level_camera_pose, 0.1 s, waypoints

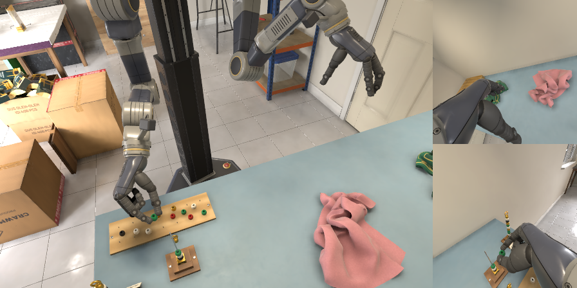R -185 497 301, 50 73 -47, -69 0 -72, 4, tips 15 32 125, 16 58 126, 6 44 68, -10 41 61, -22 40 55. L 308 363 571, 1 100 -9, -78 6 62, 96, tips 15 12 123, 21 -106 124, 4 -106 125, -13 -107 122, -28 -104 102. Base. Camera 1485, -5 69 72, 100 8 0
R454624325550573453431500428004t500500500i500500500m500500500r500500500l500500500 L577591393501600491422506562096t500500500i500500500m500500500r500500500l500500500 B500500500

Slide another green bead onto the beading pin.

R459623321550573453432500427000t501505499i501496499r500499501
